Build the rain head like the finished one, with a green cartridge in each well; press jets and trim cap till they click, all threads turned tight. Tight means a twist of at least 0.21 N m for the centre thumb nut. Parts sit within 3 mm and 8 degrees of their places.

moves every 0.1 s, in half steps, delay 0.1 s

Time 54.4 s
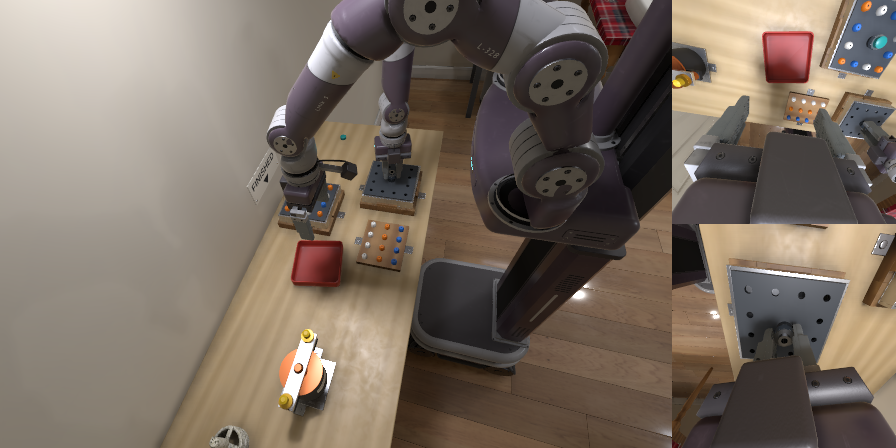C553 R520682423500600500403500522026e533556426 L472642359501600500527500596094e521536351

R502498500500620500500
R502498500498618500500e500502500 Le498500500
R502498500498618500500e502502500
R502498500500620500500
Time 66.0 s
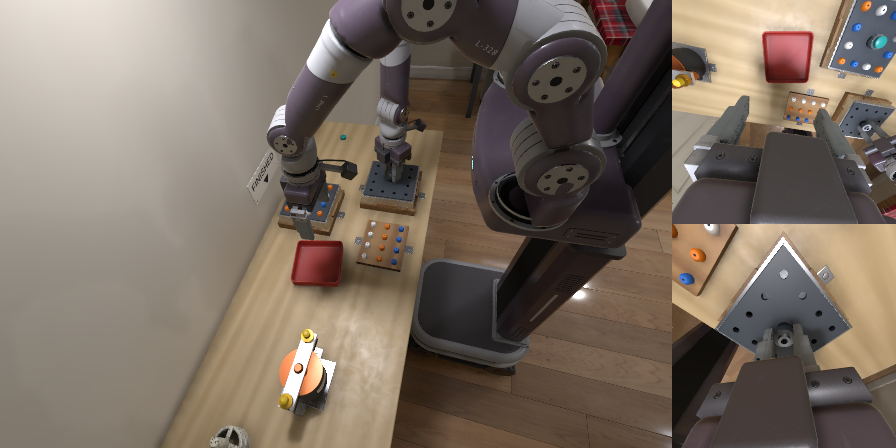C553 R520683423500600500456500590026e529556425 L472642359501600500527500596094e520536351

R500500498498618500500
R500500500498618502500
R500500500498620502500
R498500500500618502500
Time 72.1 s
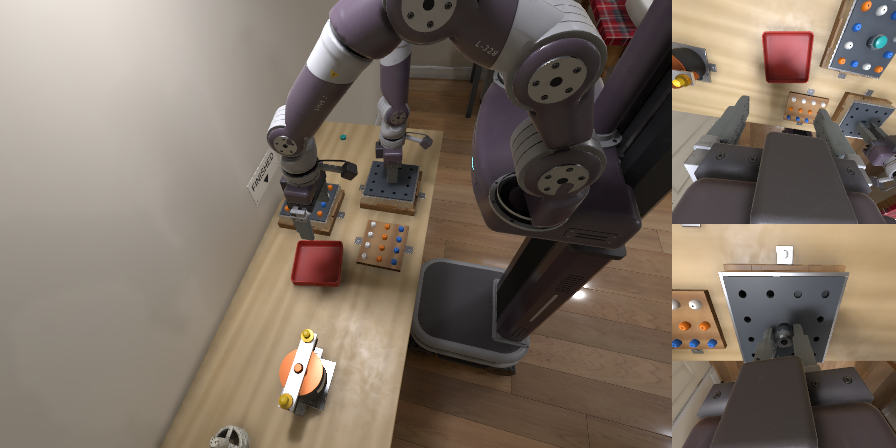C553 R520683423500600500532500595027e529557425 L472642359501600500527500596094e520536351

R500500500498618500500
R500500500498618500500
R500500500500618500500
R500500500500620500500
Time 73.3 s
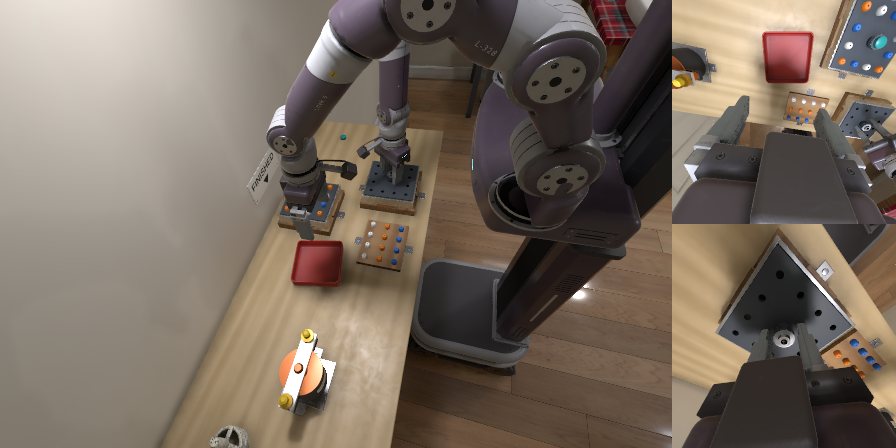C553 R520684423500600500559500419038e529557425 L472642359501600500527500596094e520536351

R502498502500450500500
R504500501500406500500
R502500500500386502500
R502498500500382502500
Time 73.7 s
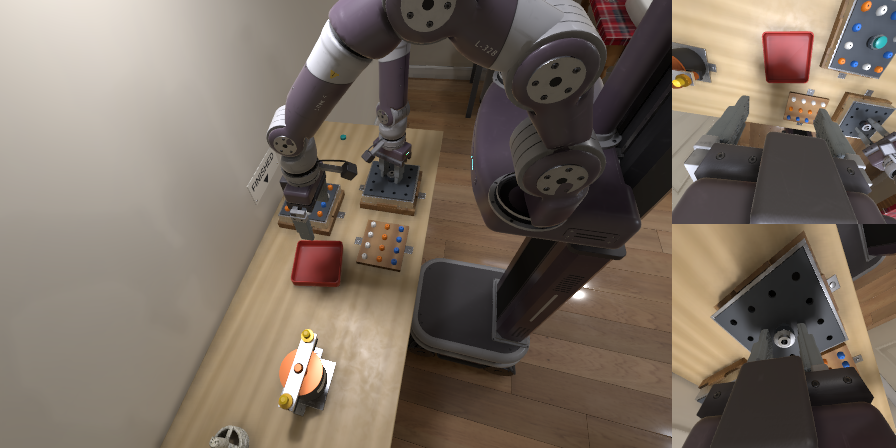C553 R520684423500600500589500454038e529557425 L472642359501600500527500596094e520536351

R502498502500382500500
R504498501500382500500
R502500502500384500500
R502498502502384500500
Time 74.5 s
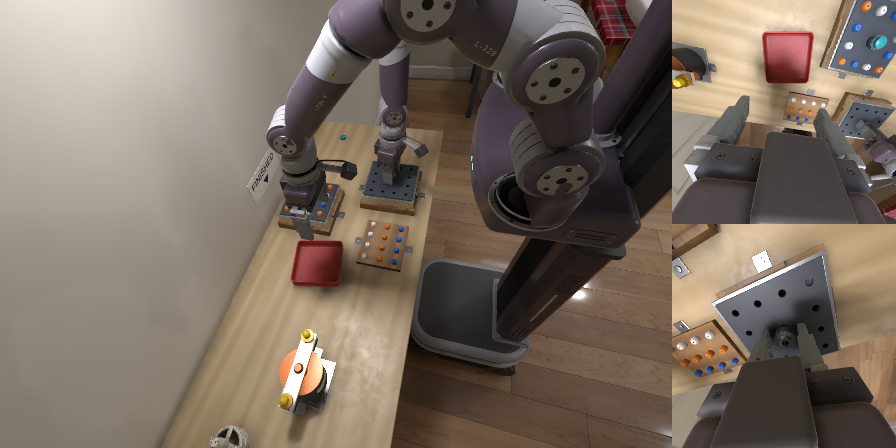C553 R520684423500600500527500596038e529557425 L472643359501600500527500596094e520536351

R502498502500394500500
R502500502500388500500
R502498500500384500500
R502498500502384502500
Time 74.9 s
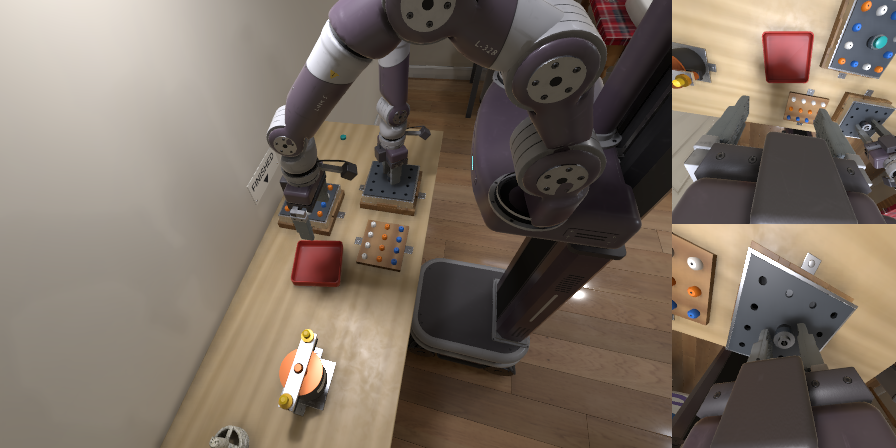C553 R520684423500600500448501585038e528557425 L472642359501600500527500596094e520536351

R502498500502382502500
R502498502500384500500
R500500502500384500500
R502500502502382500500
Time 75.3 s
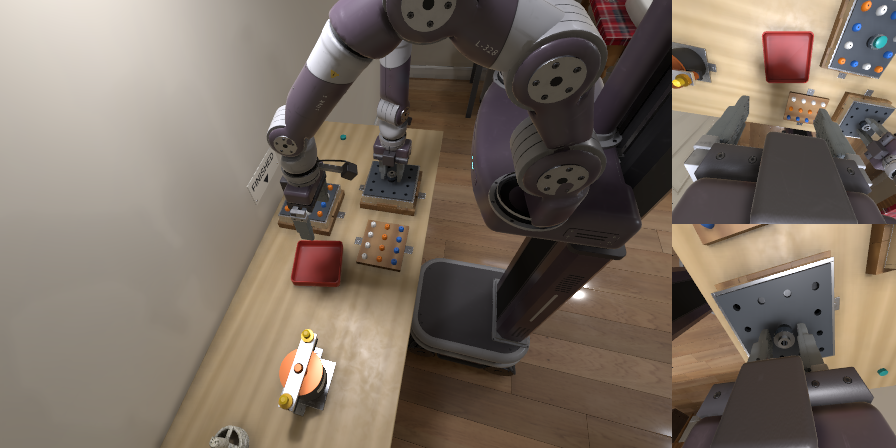C553 R520684423500600500401500514038e529557425 L472642359501600500527500596094e520536351

R502498500502382502500
R502498500500384502500
R502498500500384500500
R502498502500386500462
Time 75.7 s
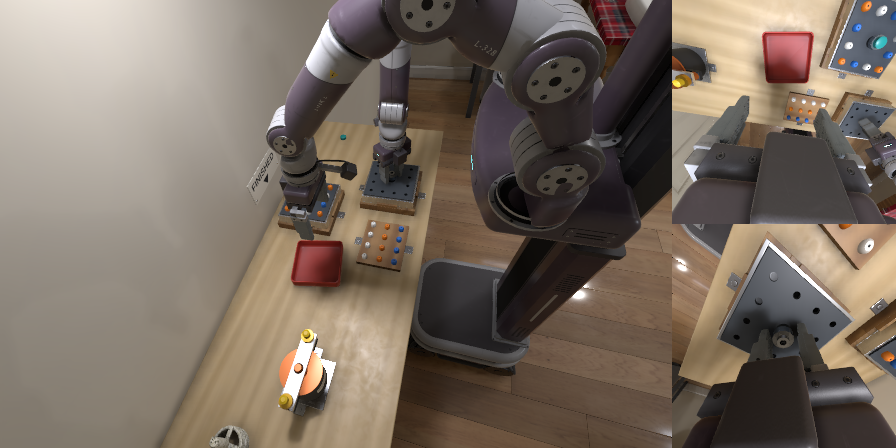C553 R520684423500600500427500432038e529557425 L472642359501600500527500596094e520536351

R502500502500418500500
R500500500500466500500
R500500500500494500500
hold
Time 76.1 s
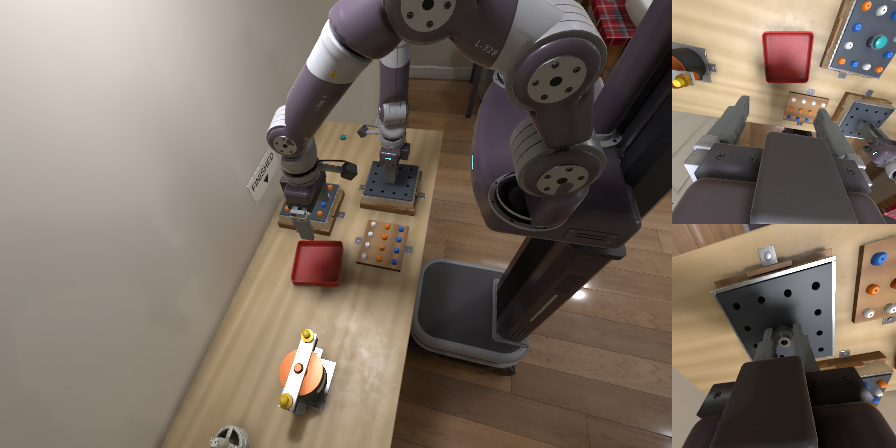C553 R520684423500600500468500405026e529557425 L472642359501600500527500596094e520536351

hold
R500500500500552502500
R500500500500600502500
R502500500500618500500
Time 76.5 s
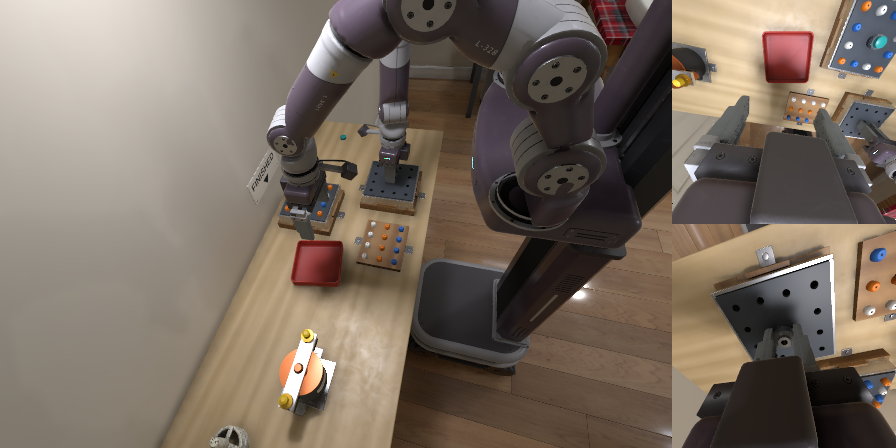C553 R520684423500600500445500416026e529557425 L472642359501600500527500596094e520536351

R502500500498620500500
R502500500498620500500
R500500500498620500500
R500500500498618500500
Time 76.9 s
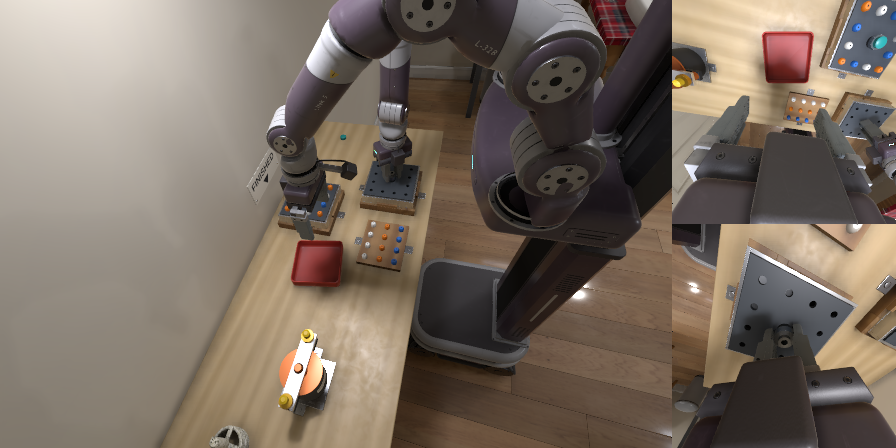C553 R520684423500600500401500489026e529557425 L472642359501600500527500596094e520536351

R500500500498620500500
R500500500498618502500
R500500500498620502500
R500500500498620500500
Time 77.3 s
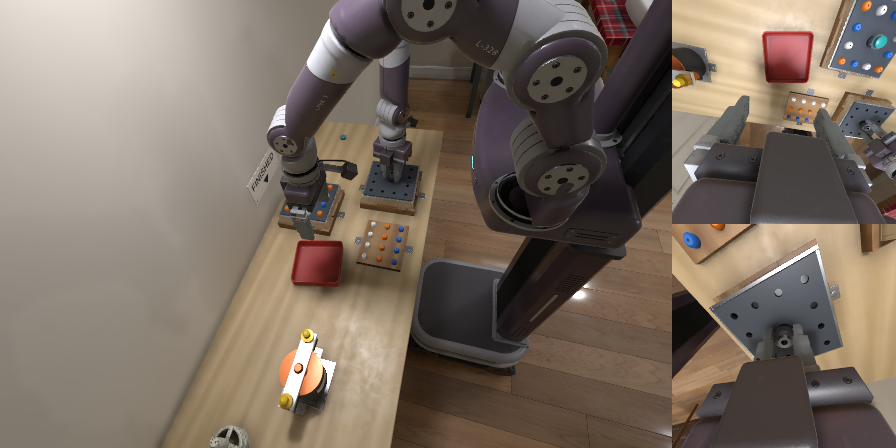C553 R520684423500600500429500570026e529557425 L472642359501600500527500596094e520536351

R500500500498618500500
R500500500498616502500e506504501 Le500498500
R500500500498616502500
R500500500498616500500
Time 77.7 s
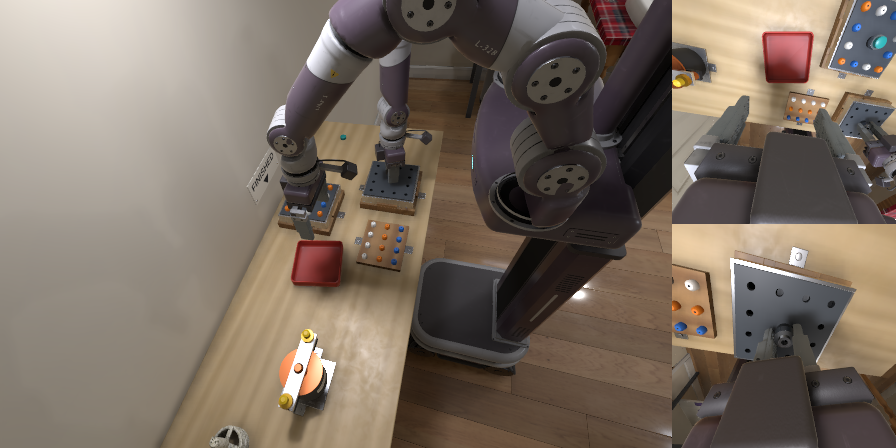C553 R520684423500600500510500600026e530557425 L472642359501600500527500596094e520536351

R500500500500620500500
R500500500500618500500
R500500500498618500500
R500500500498620500500
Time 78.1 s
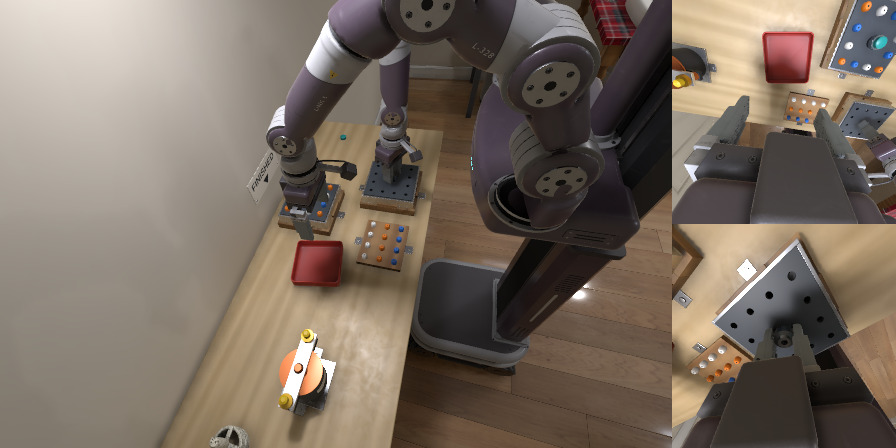C553 R520684423500600500584500555026e529557425 L472642359501600500527500596094e520536351

R500500500498616500500
R500500500498616500500
R500500500498618500500
R500500500498618500500
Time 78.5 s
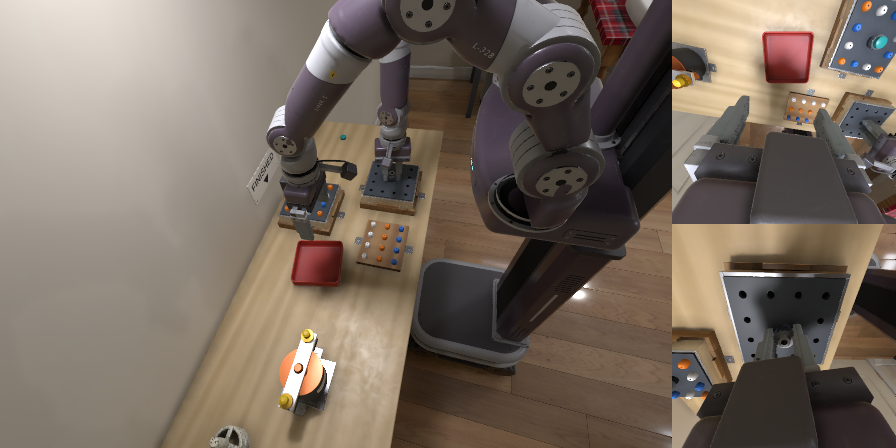C553 R520684423500600500595500470026e529557425 L472642359501600500527500596094e520536351

R500500500500608500500
R500500500500566500500
R502500500500522500500
hold
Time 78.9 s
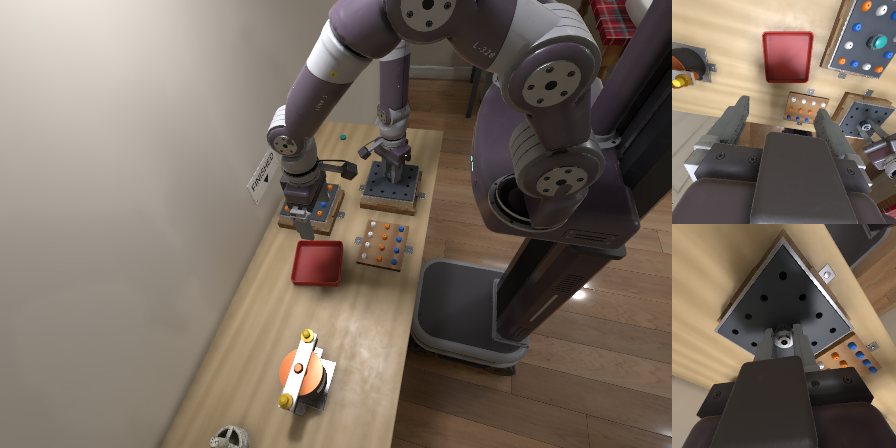C553 R520684423500600500559500419026e529557425 L472642359501600500527500596094e520536351

hold
R502500500498522500500
R502500500498542500500
R502500500500532500500
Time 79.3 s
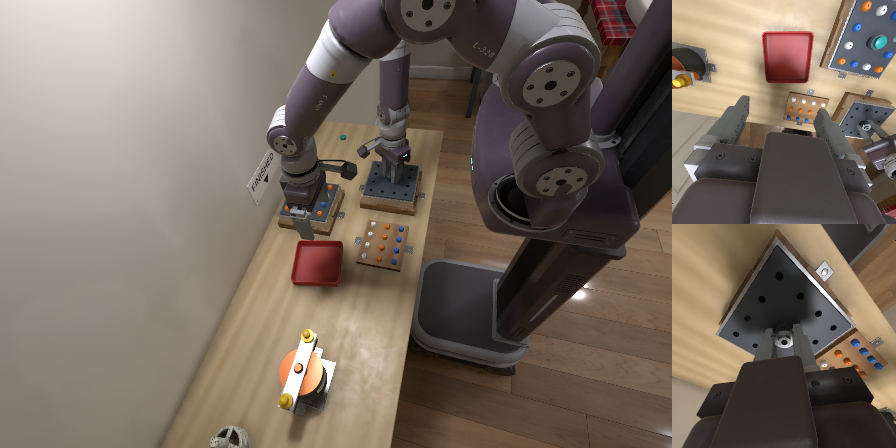C553 R520684423500600500550500413026e529557425 L472642359501600500527500596094e520536351

hold
hold
R500500500500502500512 L502498500500500502500
R500498500 L504498497
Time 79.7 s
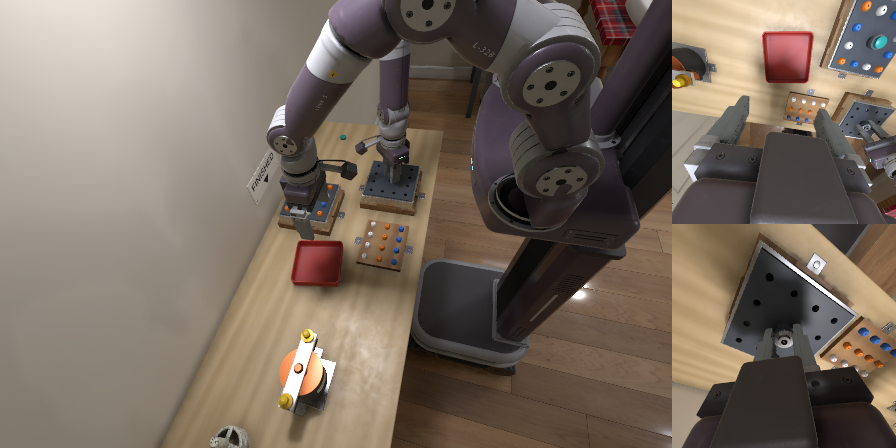C553 R520684423500600500542500409027e529557425 L472642359501600500527500596094e520536351

R502486500 L512498488500500502500
R504472499 L524498474
R504466497 L544498450
R503470493500496500500 L560498427
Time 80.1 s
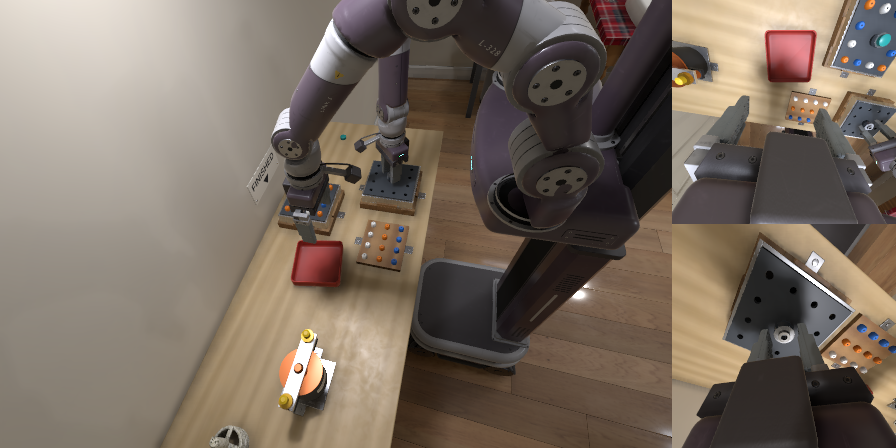C553 R520680423500600500542500409038e529552425 L475642355500600500527500596094e524533348

R502484486500472500500 L567498417
R503498479500452500488 L569498415
R504502487500464500500 L571498415498500498500
R504500497500486500500 L566498422
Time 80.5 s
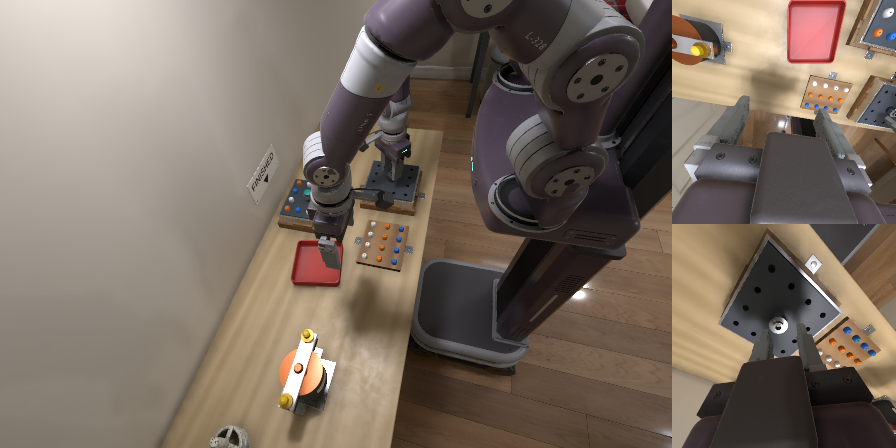C553 R520677420500600500561500421026e529551422 L489642337499600501527499596094e532528339

L542498452
R502500502 L518498485
L504500499
hold
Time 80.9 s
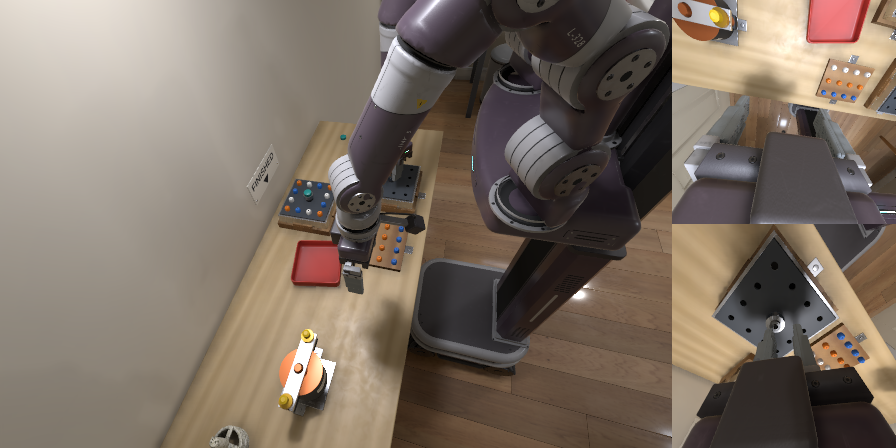C553 R520677419500600500563500422026e529551422 L496642328500600501527499596094e535527336

R502498500500496500500 L504498499
R504496497500470500500 L512496488498500500500
R503496495500446500500 L520498476
R503498491500448500500 L525498471
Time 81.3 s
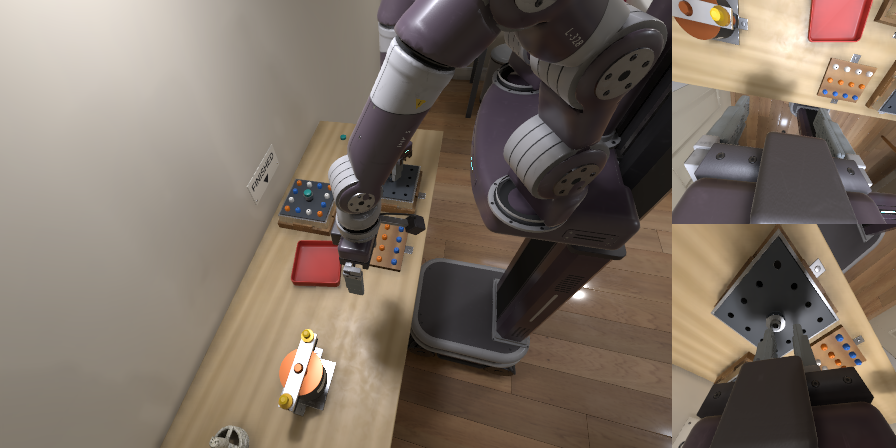C553 R520677419500600500574500433026e530550422 L497642326500600500527500596094e536527335

R500500490500460500500 L527498469
R498500490500468500500 L529498469
R498500490500470500500 L527498469
R500502486502464500500 L534498462
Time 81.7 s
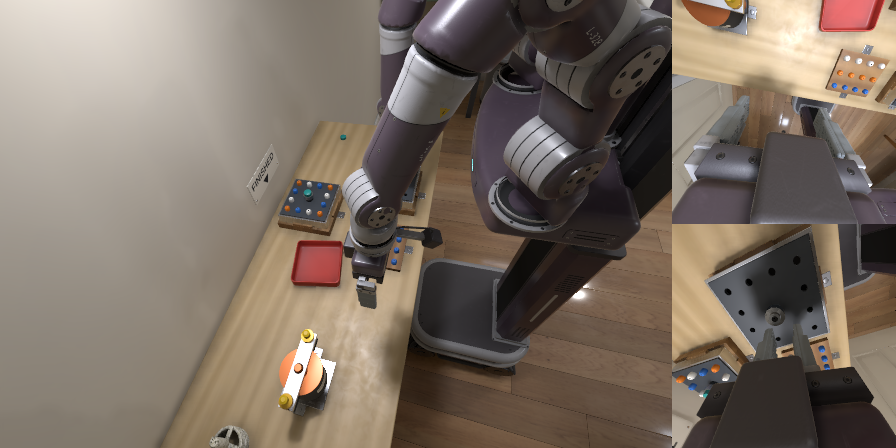C553 R519677417499600499591500458026e530551420 L502642319500600500527500596094e539526332

R495506472502448500500 L551498442
R491510459502436500500e500514467 L562498424e529496467
R490514451502430500500 L567500417
R491514447502420500500 L569500419498500498500
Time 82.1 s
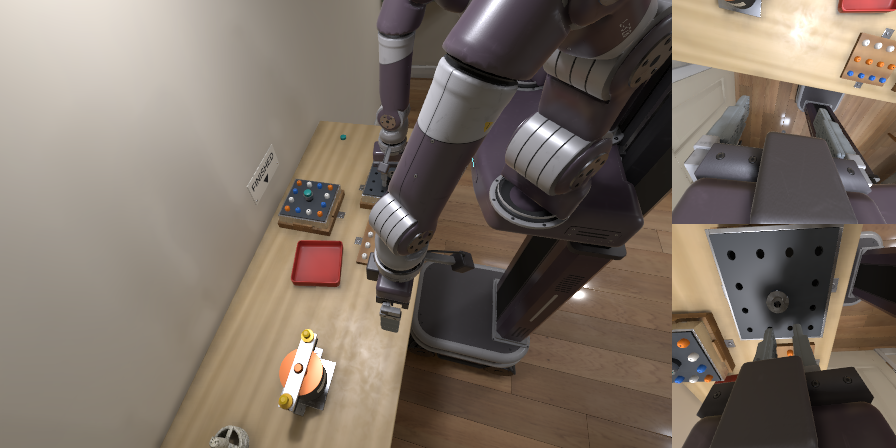C553 R518681410500600499600500494026e529554413 L513643305499600501527500596094e545526325

R487510449500424502500 L569496419
R491516451500428500500 L566498424
R491518451500428500500 L556498434
R492518453498428500500 L543498446
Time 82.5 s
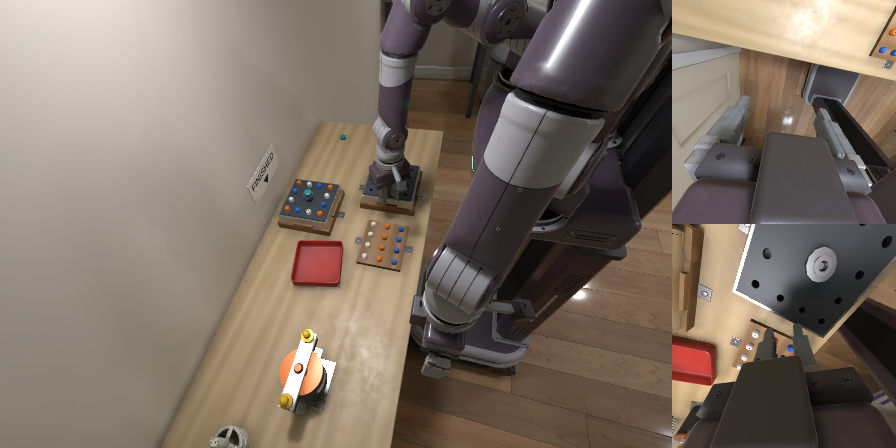C553 R516684398500600500586499550026e530559405 L526642288499600501527500596094e551526317

R493518459498430500500 L530498464
R494518466500430500500 L519498480
R495520472500430500500 L509498492498500498500
R497518480498442500500
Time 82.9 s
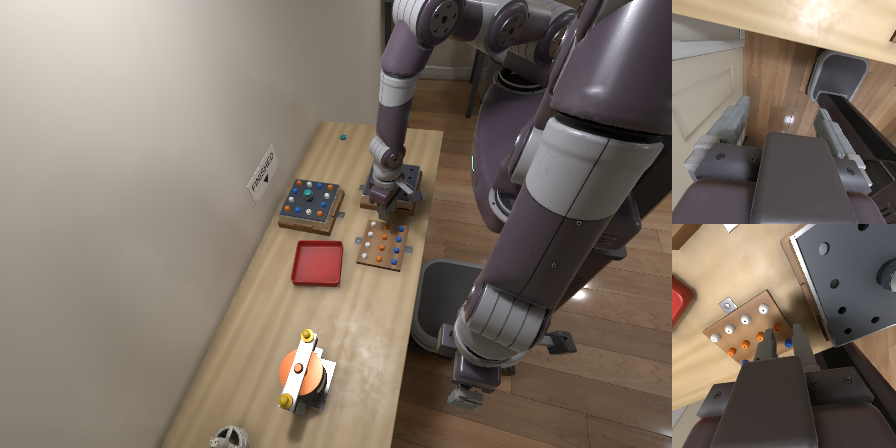C553 R514688390501600500548499588026e530564399 L532642281499600500527500596094e552527314

R498520490498468500500 L502498502
R499518496
hold
hold
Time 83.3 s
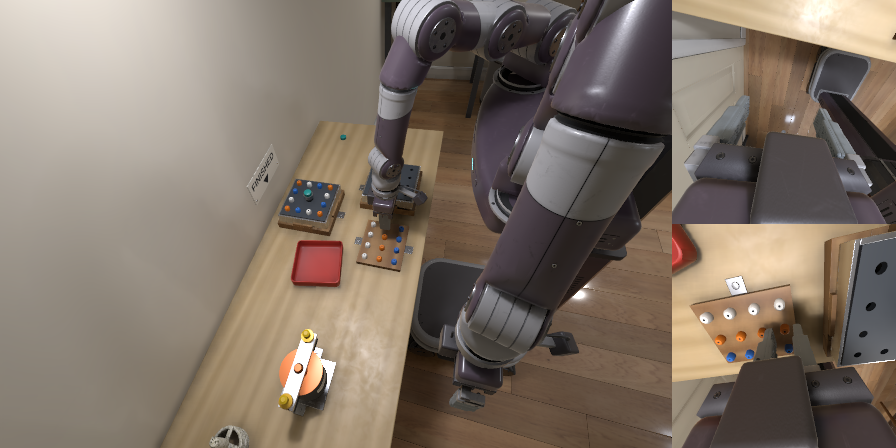C553 R513692387501600500529500596026e529568398 L532642281500600500527500596094e552527315

hold
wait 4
L503496504
hold
hold
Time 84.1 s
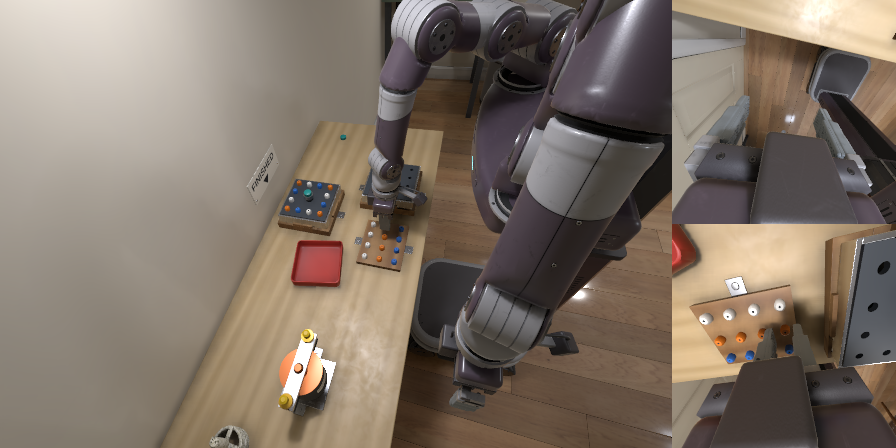C553 R513692387501600500529500596026e529567398 L532642281500600500527500596094e552526315

hold
R504508501500500502500
R508518501
R506522501
